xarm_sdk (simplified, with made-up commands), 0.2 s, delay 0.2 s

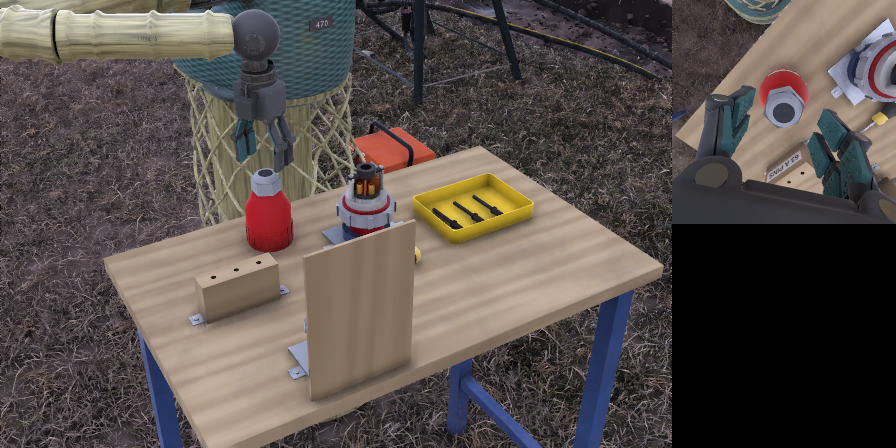R 508 -323 187, 0 1 -100, 90 43 0, 72. Base. Camera 1723 -943 913, -71 45 -54, 55 84 -2
arm.set_servo_cartesian([507.8, -322.9, 187.2, 180.0, -0.4, 115.8])
arm.set_gripper_position(543)
base.move(0.0, 0.0, 0.0)

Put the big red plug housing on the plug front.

arm.set_servo_cartesian([508.6, -324.6, 140.7, 180.0, -0.5, 116.2])
base.move(0.1, 0.0, 0.0)
